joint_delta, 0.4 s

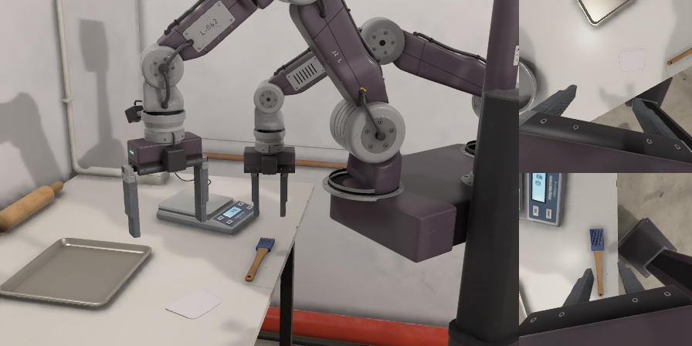R joints -53 58 68 0 55 87, 352 197 117, 0 -1 -100, -56 -83 1, 48. L joints 72 21 108 0 50 -71, 171 522 230, 0 0 -100, 0 -100 0, 110. Torso joints 765. Camera -700 900 632, 80 -51 -32, -54 -84 1

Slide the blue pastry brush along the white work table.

R468633378502483630500 L500499501500501500500
